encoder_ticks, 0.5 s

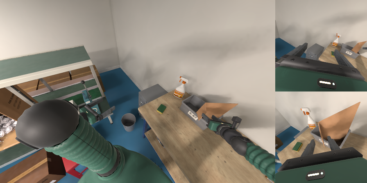R joints 54 44 66 114 -143 10 -80, 650 -120 263, 76 37 -54, 44 -90 0, 52. L joints 99 3 -8 146 71 86 32, 245 440 344, 97 5 -23, 6 -100 4, 110. Torso joints 695. Base. Camera 94 52 834, 54 45 -71, 64 -77 0
2659,2551,2799,3348,417,2159,1133,52,3172,2079,1953,3715,2861,3025,2413,110,695,0,0,2048

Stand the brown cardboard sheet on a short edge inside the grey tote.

2774,2477,2871,3407,429,2104,1147,55,3171,2077,1955,3715,2863,3023,2414,110,695,0,0,2048
